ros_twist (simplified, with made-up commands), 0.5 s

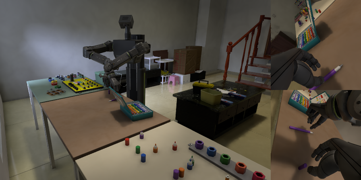R 507 83 76, 0 0 -100, 91 42 0, 21, tips 13 23 105, 19 56 106, 5 56 105, -8 34 56, -18 33 50. L 609 214 61, 0 0 -100, -40 -92 0, 22, tips 12 -22 105, 20 -57 106, 6 -56 105, -8 -33 55, -18 -33 50. Base. Camera 1674 1003 517, -83 -47 -31, -49 87 0

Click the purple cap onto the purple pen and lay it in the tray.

right_twist: {linear: {x: -0.001, y: 0.001, z: -0.083}, angular: {x: 0.00, y: 0.02, z: -0.02}}
right_gripper: {position: 0.021}
right_thumb: {thumb_x: 0.000, thumb_y: 0.000, thumb_z: 0.000}
right_index: {index_x: 0.000, index_y: 0.000, index_z: 0.000}
right_middle: {middle_x: 0.000, middle_y: 0.000, middle_z: 0.000}
right_ring: {ring_x: 0.000, ring_y: 0.000, ring_z: 0.000}
right_little: {little_x: 0.000, little_y: 0.000, little_z: 0.000}
left_twist: {linear: {x: 0.002, y: 0.003, z: -0.082}, angular: {x: 0.00, y: 0.00, z: 0.00}}
left_gripper: {position: 0.021}
left_thumb: {thumb_x: 0.000, thumb_y: 0.000, thumb_z: 0.000}
left_index: {index_x: 0.000, index_y: 0.000, index_z: 0.000}
left_middle: {middle_x: 0.000, middle_y: 0.000, middle_z: 0.000}
left_ring: {ring_x: 0.000, ring_y: 0.000, ring_z: 0.000}
left_little: {little_x: 0.000, little_y: 0.000, little_z: 0.000}
cmd_vel: {linear: {x: 0.000, y: 0.000}, angular: {z: 0.000}}
